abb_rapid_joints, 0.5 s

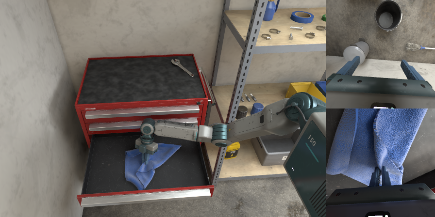R joints 30 25 62 42 -90 -65, 654 -428 702, 13 33 -94, -82 57 9, 6. L joints 48 0 68 0 -116 0, 724 240 871, 0 0 -100, 0 100 0, 110. Torso joints 704. Camera 615 338 1779, -6 -74 -68, -100 8 0
T_ROB_R: MoveAbsJ [29.9,25.3,62.0,42.2,-90.2,-65.0], vmax, fine, tool0;
T_ROB_R: g_MoveTo 5.7;
T_ROB_L: MoveAbsJ [47.9,0.0,67.8,0.0,-115.6,0.0], vmax, fine, tool0;
T_ROB_L: g_MoveTo 110.0;
Set_torso [703.5];

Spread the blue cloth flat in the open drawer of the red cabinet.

T_ROB_R: MoveAbsJ [27.9,24.5,69.9,38.5,-93.8,-59.1], vmax, fine, tool0;
T_ROB_R: g_MoveTo 39.7;
T_ROB_L: MoveAbsJ [47.9,0.1,67.9,0.1,-115.7,0.0], vmax, fine, tool0;
